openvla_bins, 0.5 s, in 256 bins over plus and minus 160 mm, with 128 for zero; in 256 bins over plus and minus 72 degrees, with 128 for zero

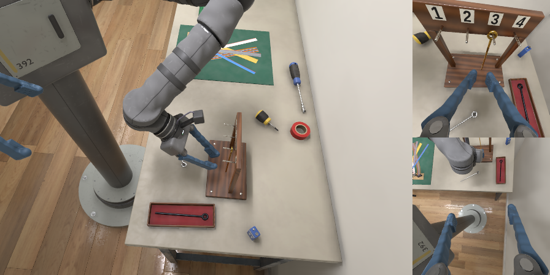R -338 -33 485, 39 38 84, 14 88 -46, 124. L 16 63 728, 65 50 57, -21 84 -51, 22. Camera 736, 4 -51 -86

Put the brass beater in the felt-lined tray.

128 128 128 128 128 128 255 150 144 144 128 128 128 45
